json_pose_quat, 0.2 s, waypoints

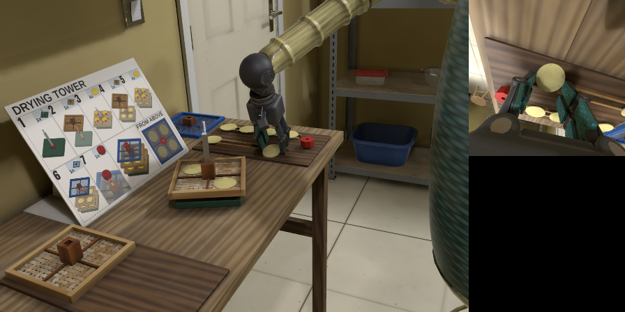R 690 -251 39, 7 -34 -94, 98 21 0, 50. Camera 1 714 560, 59 -69 -43, -78 -63 -7
{"arm": {"position": [0.690, -0.251, 0.039], "rotation": [0.139, 0.620, 0.764, -0.111], "gripper": 0.050}}

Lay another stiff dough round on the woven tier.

{"arm": {"position": [0.690, -0.251, 0.050], "rotation": [0.140, 0.620, 0.764, -0.111], "gripper": 0.049}}
